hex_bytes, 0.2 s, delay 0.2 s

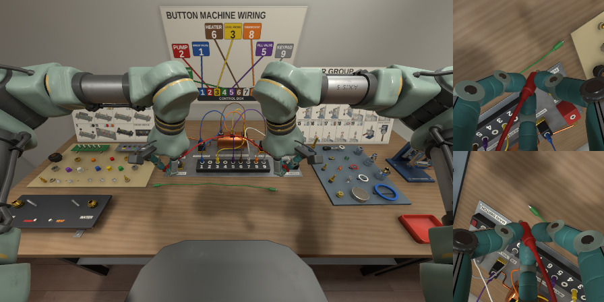R 163 339 302, 30 95 7, -96 29 2, 8, tips 0 -14 144, 11 6 145, -9 5 144. L -166 339 301, -29 95 6, -96 -29 -2, 9, tips 0 15 145, 9 -6 145, -10 -7 144. Base. Head 0 42. Camera 549, 0 68 73, 100 0 0

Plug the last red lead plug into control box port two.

800800800800800800FF18008008008008008008008008008007F77FE800800800FFF800800800800800800800800800800800800800800
